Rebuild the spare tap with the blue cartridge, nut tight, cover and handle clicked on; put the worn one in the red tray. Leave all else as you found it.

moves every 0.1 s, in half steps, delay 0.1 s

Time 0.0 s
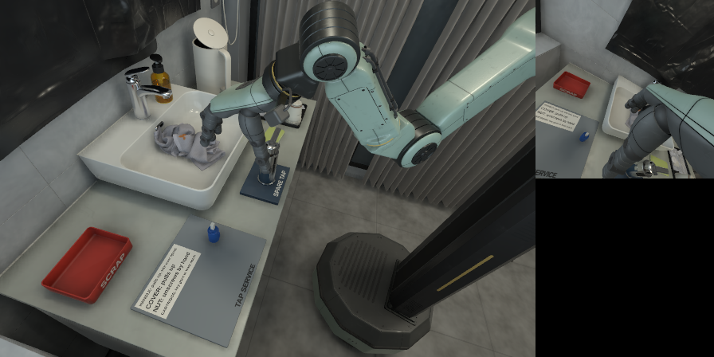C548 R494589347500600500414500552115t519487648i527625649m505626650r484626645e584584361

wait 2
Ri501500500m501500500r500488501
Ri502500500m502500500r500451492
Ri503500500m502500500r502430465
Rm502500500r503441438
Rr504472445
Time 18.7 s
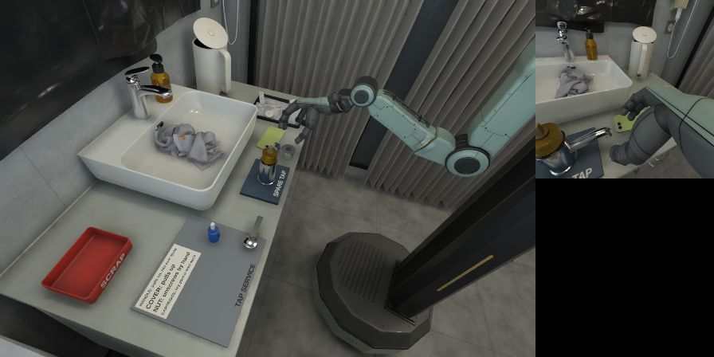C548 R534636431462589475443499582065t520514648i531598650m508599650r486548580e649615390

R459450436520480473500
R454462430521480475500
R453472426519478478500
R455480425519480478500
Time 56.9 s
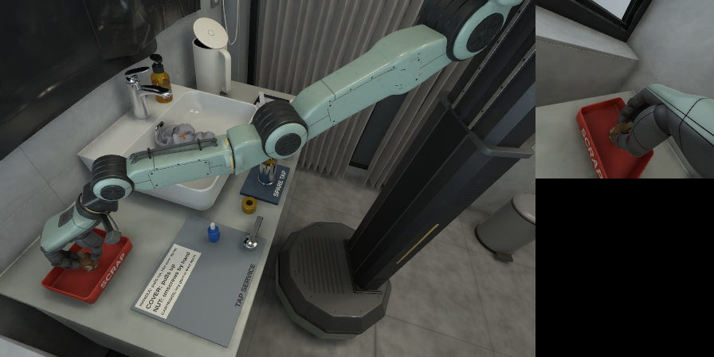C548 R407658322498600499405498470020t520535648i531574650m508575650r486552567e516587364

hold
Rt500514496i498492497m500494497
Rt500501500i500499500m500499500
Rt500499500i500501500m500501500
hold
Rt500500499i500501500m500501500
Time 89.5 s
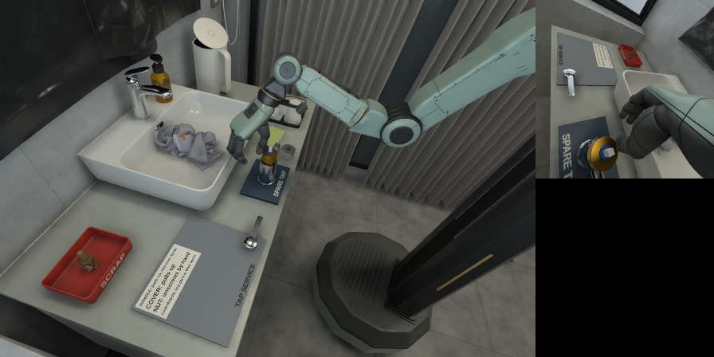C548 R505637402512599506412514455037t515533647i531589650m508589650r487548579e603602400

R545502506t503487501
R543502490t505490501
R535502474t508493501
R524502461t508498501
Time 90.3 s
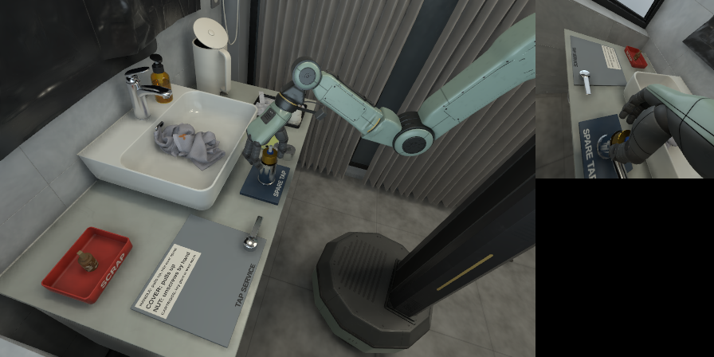C548 R514638394512599507412514455054t523516649i531589650m508589650r487548579e610606396

R459500494t497509499
R459500511t495508499
R464498529t492508499
R473498542t488507499
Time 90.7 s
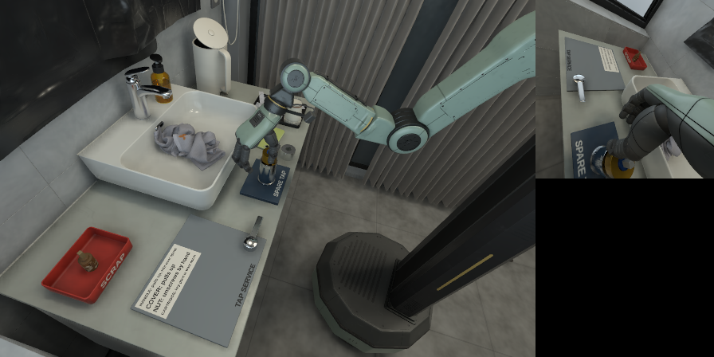C548 R506638392513599506412515455049t532521649i531589650m508589650r487548579e603603396

R488500552t483505499
R502500555t480502500
R521502550t478496500
R535504540501496502500t478489501
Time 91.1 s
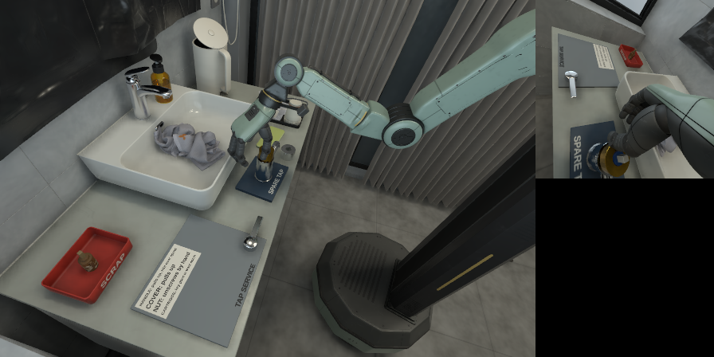C548 R505638399513599506411514456032t531538647i531589650m508589650r487548579e603603399

R546506525497496508500t477482501
R551508511494498513500t480475502
R553510504492500514500t483470503
R547512506492500514500t487464503
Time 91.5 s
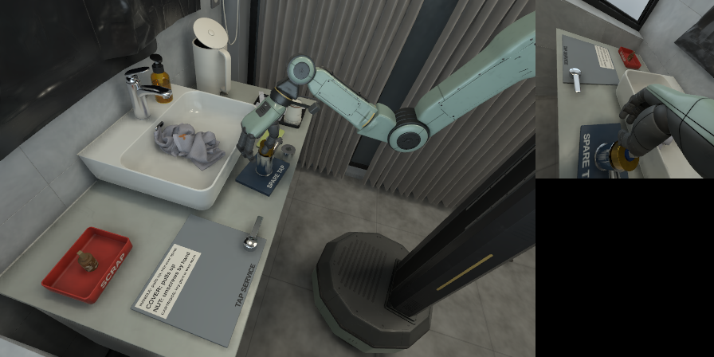C548 R512638401505600503411506454029t516541645i531589650m508589650r487548579e615608399

R524510508t491472500
R505504502497498503500t506495501
Rt513509501
R500500496t513514501
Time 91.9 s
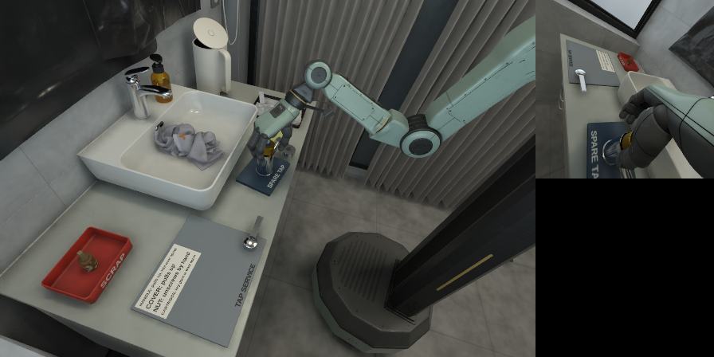C548 R517639402500600500411500454060t509510648i531589650m508589650r487548579e620610398

hold
Rt503501500i500504499m500504499
R499500503t501495500i500507499m500507499
R499500503t501493501i500508500m500508500
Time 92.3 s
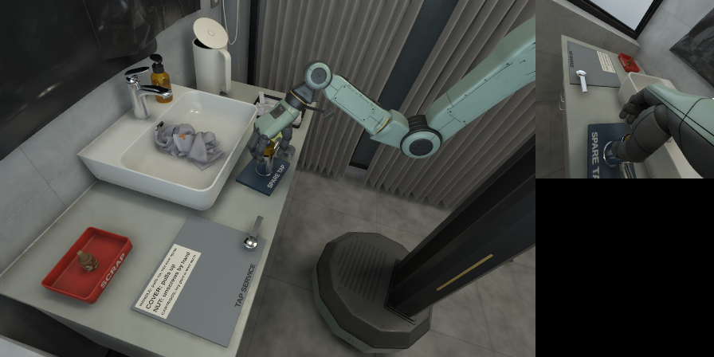C548 R517639401500600500411500454051t519521648i531591650m508591650r487548579e620610398

R501500502t501495500
Ri500502500
hold
R499498503
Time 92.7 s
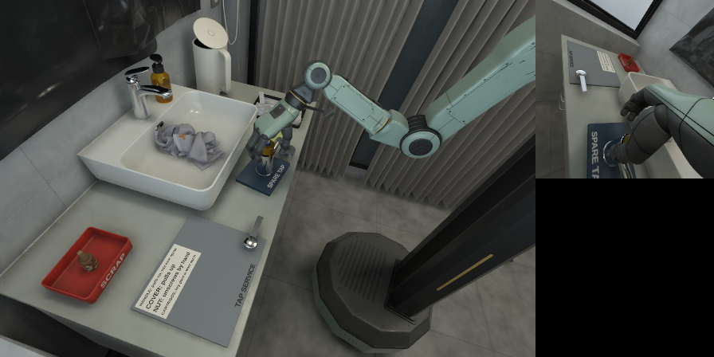C548 R517639402500600500411500454064t520515649i531598650m508598650r487548579e620610398

R498492511
R497486525
R494490534
R491498538
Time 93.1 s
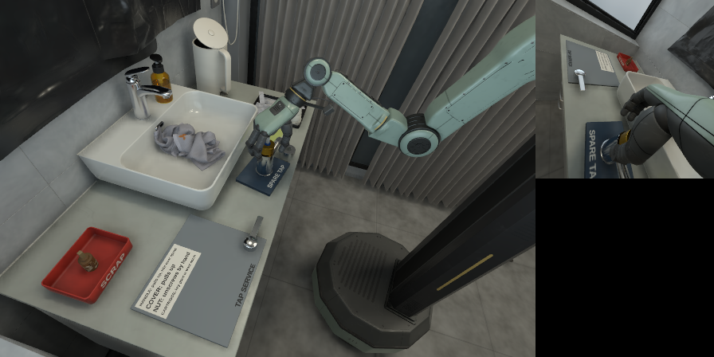C548 R517637405500600500411500454064t520515648i531598650m508598650r487548579e618609400

R492508531
R495514521
R497512510
hold
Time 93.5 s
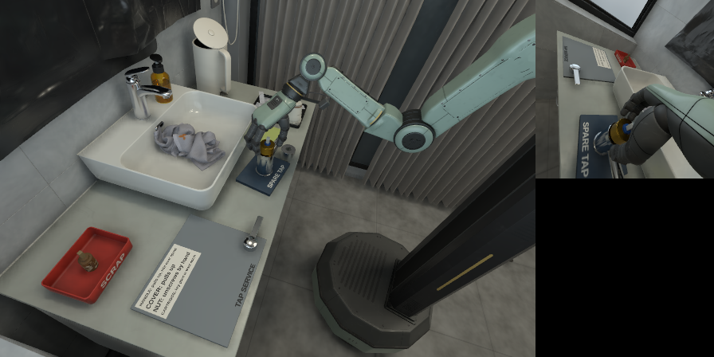C548 R515639412500600500411500454064t520515648i531598650m508598650r487548579e617608402

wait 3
Rt500503500i500498500m500498500
Rt500506500i500495500m500495500
Rm500495500
Rt500504500i500495500m500495500
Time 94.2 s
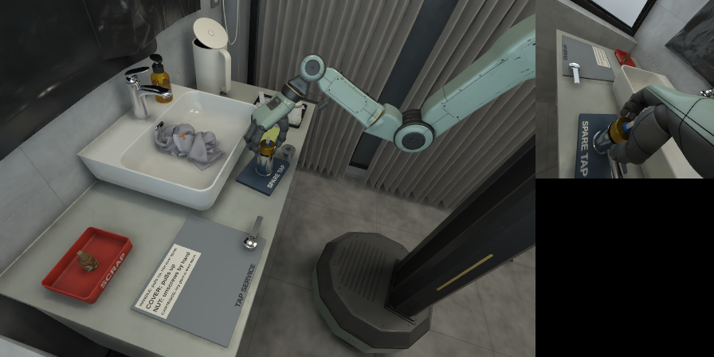C548 R515639412500600500411500454055t520519649i531594650m508594650r487548579e617608402

Rt500504500i500495500m500495500
Ri500495500m500495500
Rt500503500i500495500m500495500
Rt499503500i500496500m500495500
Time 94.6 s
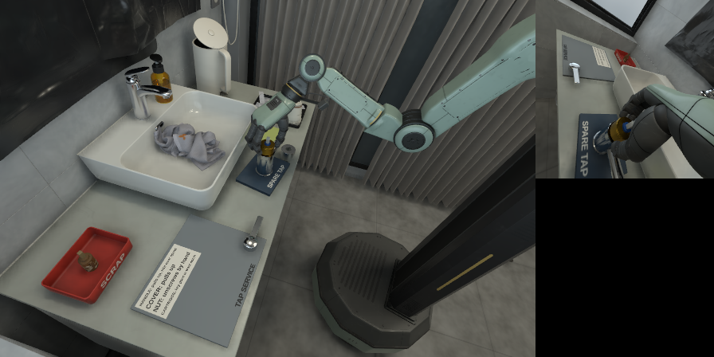C548 R515639412500600500411500454047t520523649i531588650m508588650r487548579e617608402

Rt499504500i500496500m500495500
Rt500504500i500496500m500499499
Rt500499500i500501500m500499499
Rt501518496i499492498m500490496r500500499
Rt503536489i498483496m500481494r500500496
Rt505549480i497475492m499475490
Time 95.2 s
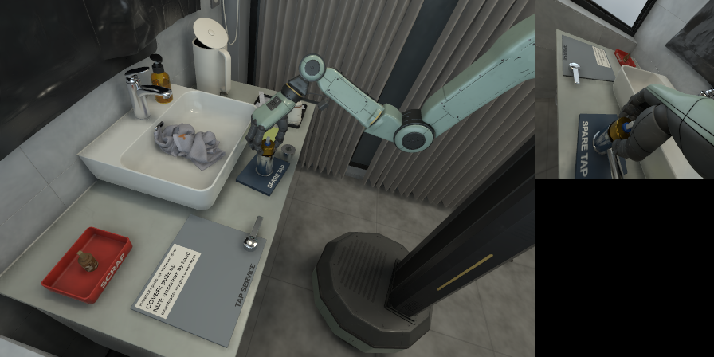C548 R515639412500600500411500454039t520526648i531584650m508585649r487548579e617608402

Rr500500496
Rt505548480i497475492m499475490r500500497
Rt504542485i498478494m500477492r500500497
Rt503535488i498482495m500481493r500501497
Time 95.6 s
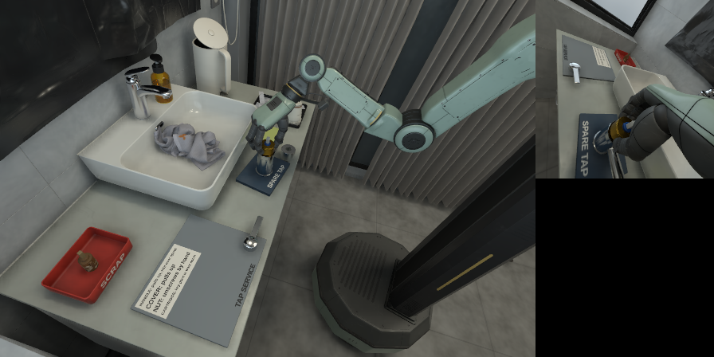C548 R515639412500600500411500454037t520528648i531583650m507584649r487548574e617608402

Rt503535489m500481494r500501497
Rt504540486i497480494m500479492r500501497
Rt503535488i497482495m500481493r500501497
hold
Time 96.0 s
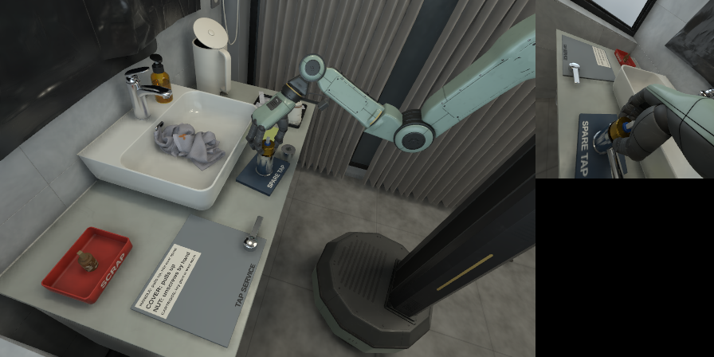C548 R515639412500600500411500454037t520527648i531583650m508584650r487550570e617608402

Rt504537488i497481495m499480493r500501498
Rt503535489i498482495m499481493r500502499
hold
Rt504537488i498481495m500480493
Rt503535488i498482495m500481493
R502498499
R502494495500498500500
